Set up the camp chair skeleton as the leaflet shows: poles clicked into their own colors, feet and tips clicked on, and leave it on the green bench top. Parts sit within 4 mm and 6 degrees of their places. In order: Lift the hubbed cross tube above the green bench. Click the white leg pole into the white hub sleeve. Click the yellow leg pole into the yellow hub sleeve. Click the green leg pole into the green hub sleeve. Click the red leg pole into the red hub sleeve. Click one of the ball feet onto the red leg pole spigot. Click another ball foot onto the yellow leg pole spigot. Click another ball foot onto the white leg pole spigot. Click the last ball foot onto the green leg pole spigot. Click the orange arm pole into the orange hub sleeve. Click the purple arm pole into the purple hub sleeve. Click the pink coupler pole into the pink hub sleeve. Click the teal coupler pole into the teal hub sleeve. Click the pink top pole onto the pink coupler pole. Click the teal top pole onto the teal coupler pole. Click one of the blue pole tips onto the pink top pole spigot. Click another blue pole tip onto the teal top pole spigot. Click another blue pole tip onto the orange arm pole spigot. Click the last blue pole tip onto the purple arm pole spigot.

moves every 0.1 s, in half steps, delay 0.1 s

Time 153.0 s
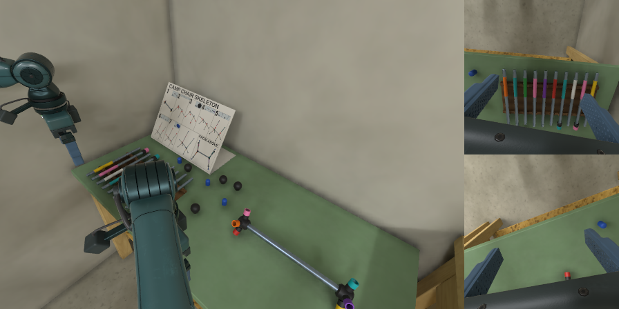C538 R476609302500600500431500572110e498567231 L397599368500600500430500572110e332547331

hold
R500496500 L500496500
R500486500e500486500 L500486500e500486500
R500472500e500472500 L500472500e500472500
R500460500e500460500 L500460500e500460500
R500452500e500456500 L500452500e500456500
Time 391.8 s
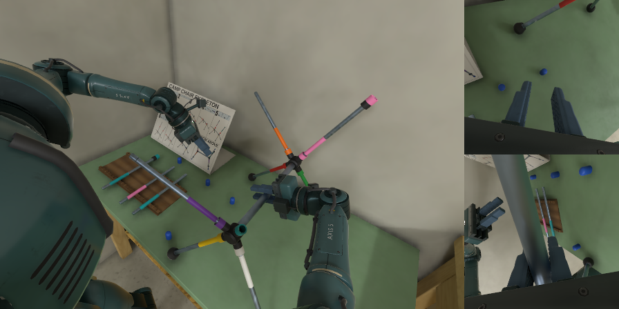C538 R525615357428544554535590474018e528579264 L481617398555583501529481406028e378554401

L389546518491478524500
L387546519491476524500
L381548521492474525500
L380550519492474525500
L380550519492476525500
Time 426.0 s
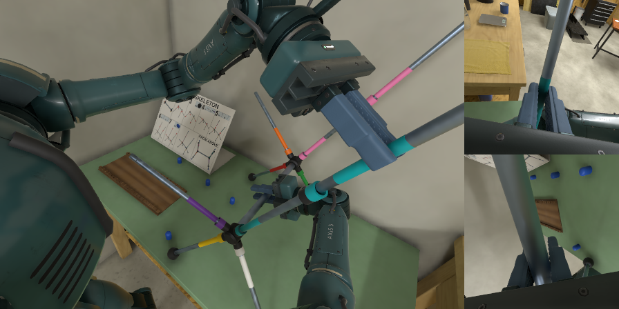C538 R525615357428544554535590474018e528579264 L536528287552544427420496441011e472547378

hold
L501502503
hold
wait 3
L500504504
L497510507
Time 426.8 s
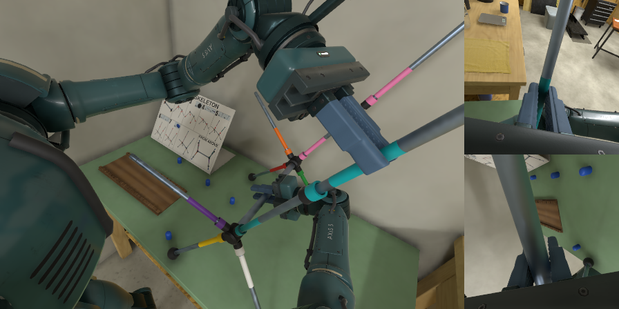C538 R525615357428544554535590474018e528579264 L536529287552544427420496441011e471547378

L495520511
L492526512502500501500
L492528512
L494524513504500502500
L495526511
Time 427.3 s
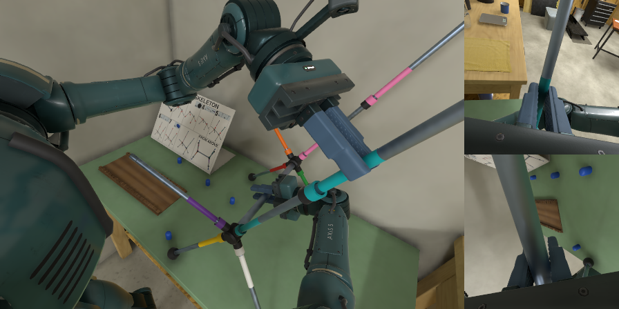C538 R525615357428544554535590474018e528579264 L534533289553543427420497440011e469551381

L498528510
hold
hold
hold
L502514505
L503508504
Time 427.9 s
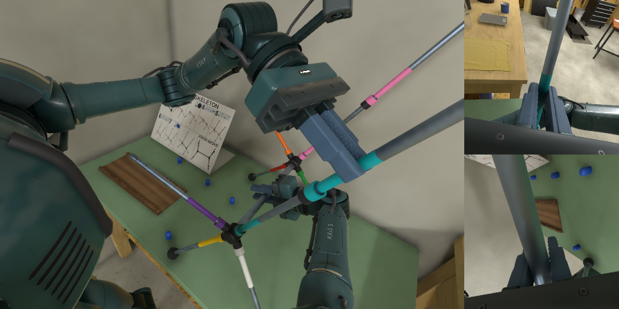C538 R525615357428544554535590474018e528579264 L534534289553543427420497440011e469552381

L504502502503500504500
L504496500502500501517
L504494500
L503496499500500500500
L502500501
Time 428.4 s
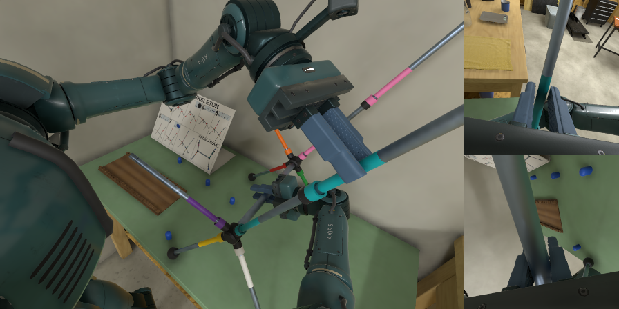C538 R525615357428544554535590474018e528579264 L534534289553544427420497440027e469550380

hold
L498496510
L491492520500500500514
L478488536
L470494550501498503500
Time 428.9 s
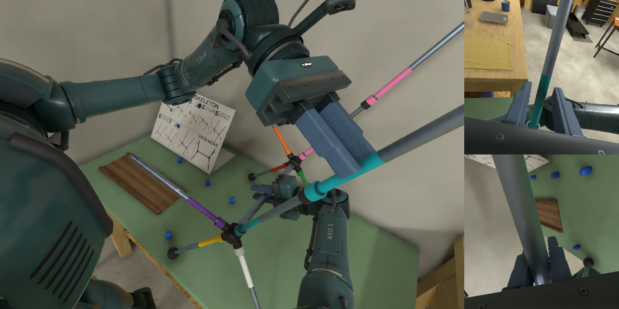C538 R525615357428544554535590474018e528579264 L533533291553544427420497440030e468550382

L469526565505496504500
L471562575506494505500
L476588579506492507500
L478598578506490510500
R501510498 L478604578506490510500
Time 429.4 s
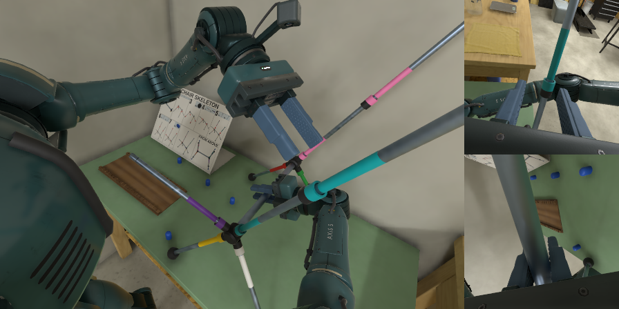C538 R525615357428544554535590474018e528579264 L524545310555549432423496436042e451560396

R501504498 L478604578507490508500
R504496497498500499500 L478604578509490509500
R506486496495500496500 L477602577509488509500
R512472493494500490500 L476604579509488509500
R516460490491500487500 L474608583509490509500
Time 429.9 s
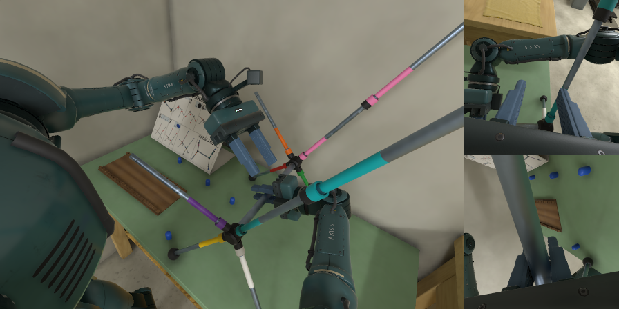C538 R526614356429546553537589472018e529577262 L518572330557558442431496428042e428570403

R524456487489500481500 L472606582507490508500
R529458481486500478500 L474604578507490508500
R536460475484498473500 L474602578509488509500
R541466471481498471500 L475600577509488509500
R545472470479500470500 L475600577508490506500
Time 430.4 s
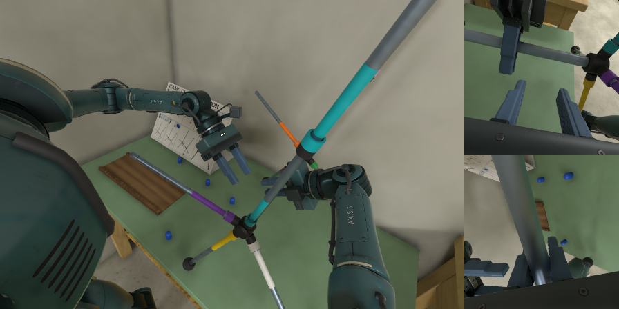C538 R533604351439566545553575461018e535565259 L511600352558566452438496421042e408573404

R546480469478500467500 L476600579508490506500
R547486467476500466500 L474600578507490508500
R550492464474500466500 L474602578507488508500
R552500465474500466500 L473604580509488509500
R552506465476498466500 L474606583509488509500
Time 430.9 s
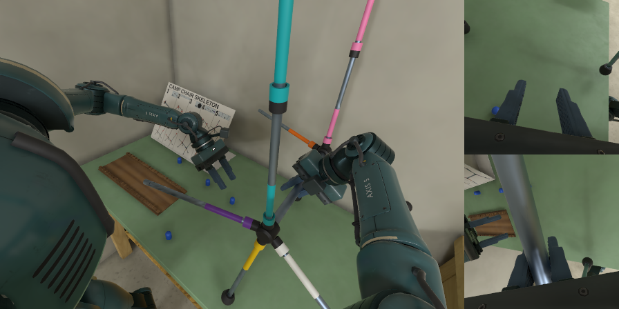C538 R546601342463589527571546446018e537552259 L505627372557573461446498416042e399575402

R550512464477498465500 L473602580509490509500e495512496
R551518462475500464500 L475592572507490508500
R550522464476500466500 L481568555506492505500
R549526466477500469500 L487546536505494504500
R547532467477500469500 L494520517
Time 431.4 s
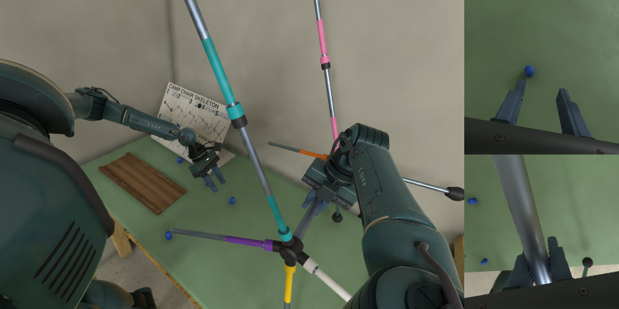C538 R559606333493600505580509441018e536548261 L498650390555578471453500412042e399579401

R547536467477500469500
R541536471480500473500 L500500500
R535536472483500476500 L500500500
R528534478487500481500
R521532483490500484500
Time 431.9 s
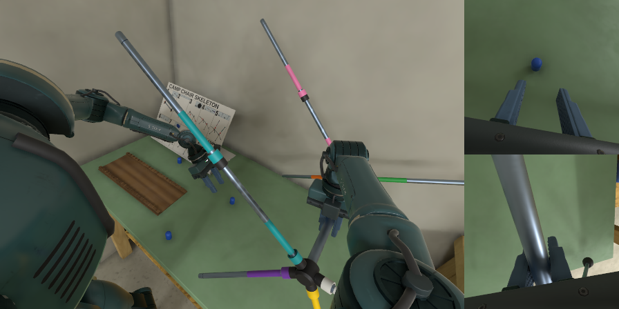C538 R570615325516598487578479442018e535549264 L498652392554579472454500411042e399579401

R516528490492500489500
R512526493494500493500
R506522496
R501518498
R498512499500500500500
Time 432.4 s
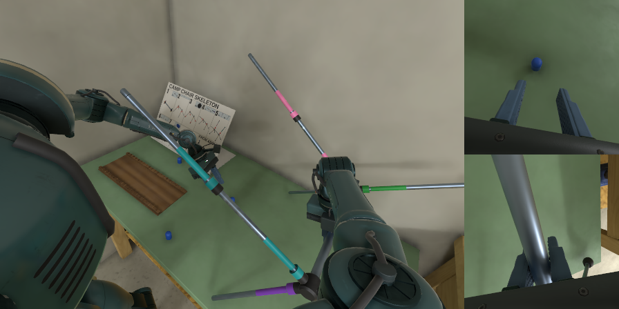C538 R574624322526594480576467444018e534553266 L498652392554579472454500411042e399579401

R497510501
R499508502
R500506500
R498508499
hold
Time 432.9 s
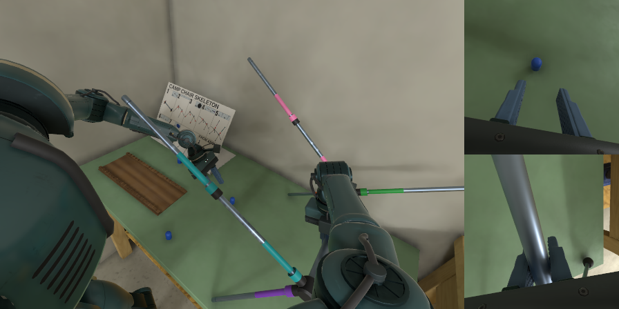C538 R574626323526594480576467444018e533555267 L498652392555579472454500411042e399579401

hold
L515500501
L526500501
L530500501
L528500502
L517500501
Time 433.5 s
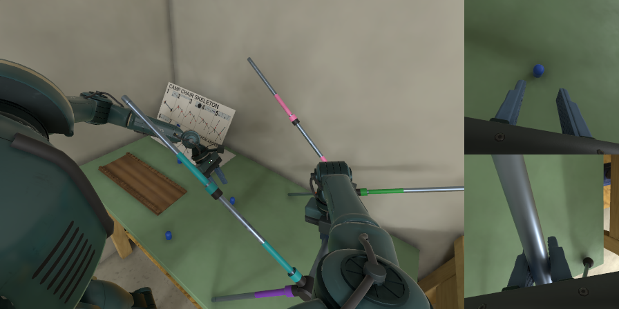C538 R574626323526594480576467444018e533555267 L503652392555579472454500411042e404582400

hold
hold
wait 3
L499500502
hold
hold
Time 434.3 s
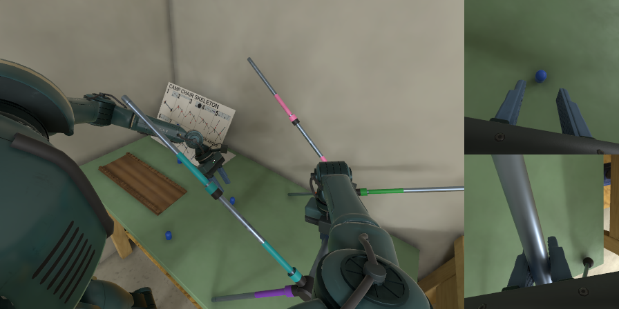C538 R574626323526594480576467444018e533555267 L504652392555579472454500411042e404582400

hold
R500510500 L509510495
R500512500 L518522491
R500514500 L529538485498500499500
L536550484
R498516499 L535550483
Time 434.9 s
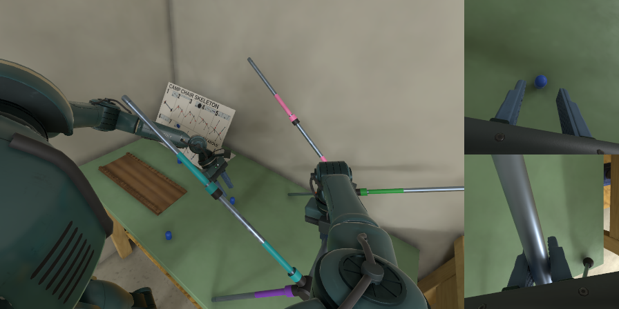C538 R574626323526594480576467444018e533555267 L509659389555578471454500411042e410587398

L528540487
L520526492
L512516494500500500460
L505506498502500501460
L502502501500500500460
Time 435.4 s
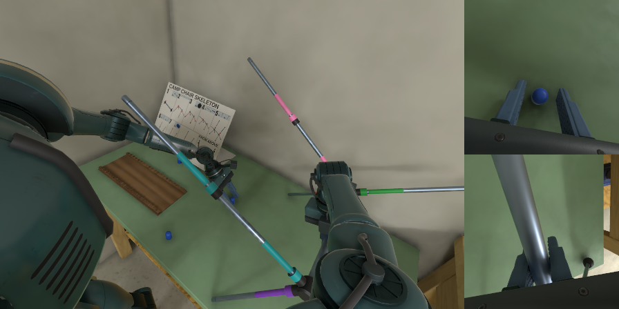C538 R574626323526594480576467444018e533555267 L514665387555579471454500411032e416591395

L502500501500500500468
hold
hold
L502500501
L502488501
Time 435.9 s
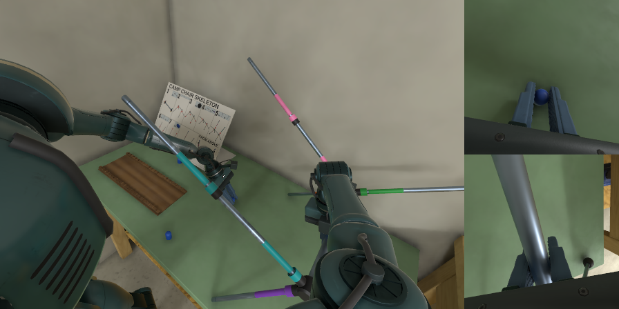C538 R574626323526594480576467444018e533555267 L514665387555579471454500411019e416591395

L502468501
L498440504498500499500
L496416509495498496500
L492398521487496490500
L487388532480494486500
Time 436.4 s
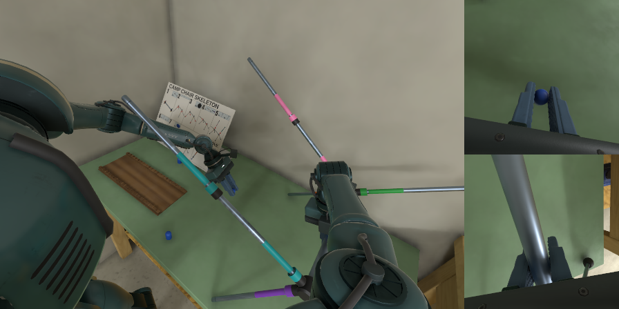C538 R574626323526594480576467444018e533555267 L513647389558575470456498410019e410584400

L484384539476494484500
L482382542475494482500
L481380544475492479500
L480378546473492478500
L481374549471492477500
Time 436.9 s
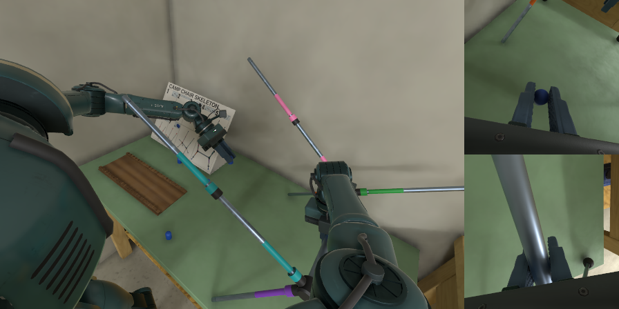C538 R574626323526594480576467444018e533555267 L508615400572556459461485409019e397574403

L480372552471492477500
L479374550472492480500
L479378548474492481500
L481380549475492479500
L481380549475492479500
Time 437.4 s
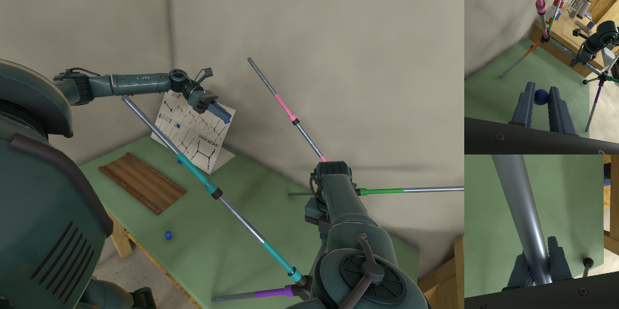C538 R574626323526594480576467444018e533555267 L502582413584531454463470412019e390566403

L479380550472492480500e490476502
L479380550474492481500e494474504
L479384548475492479500
L481392544476492480500
L485416535480494486500
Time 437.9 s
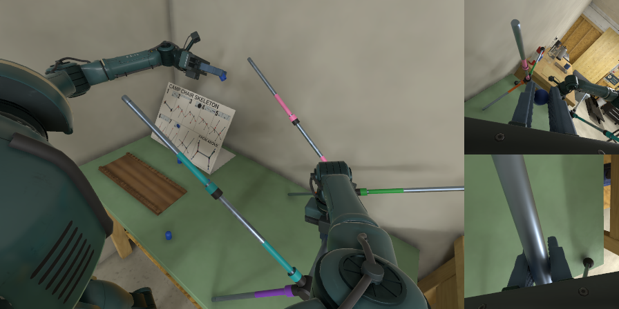C538 R574626323526594480576467444018e533555267 L496551426590504457463456418019e388561404

L491444524488496492500
L498474513494498495500
hold
hold
R499516497
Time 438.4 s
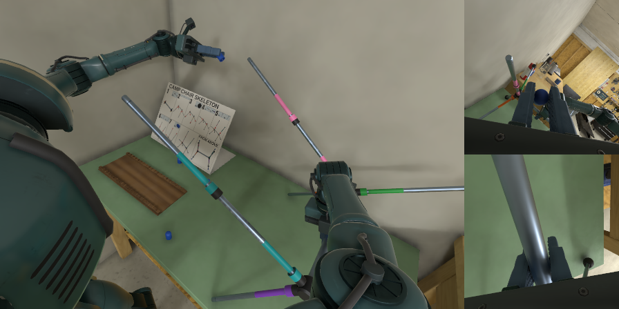C538 R574626323526594480576467443018e533555267 L495543429591498459462453420019e389561404

hold
hold
L504502500
hold
L504502500
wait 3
L514500509
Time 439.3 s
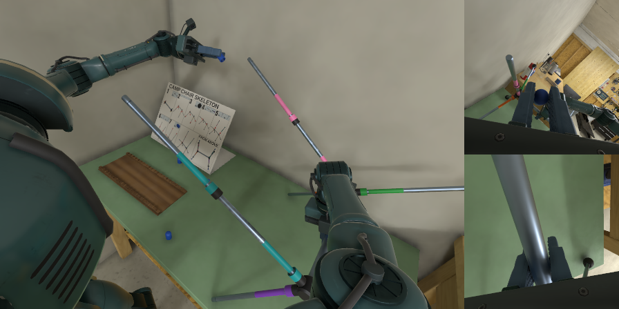C538 R574626323526594480576467443018e533555267 L495543429591498459462453420019e389561404

L528498520
L548494534
L563492543501500503500
L571494542
L567496536
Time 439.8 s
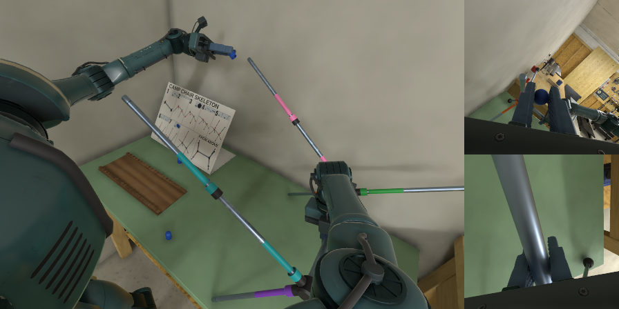C538 R574626323526594480576467443018e533555267 L508542437591499458462453420019e410563407

L551504518502498501500
L535510501
L523514493
L518514491
L512510493
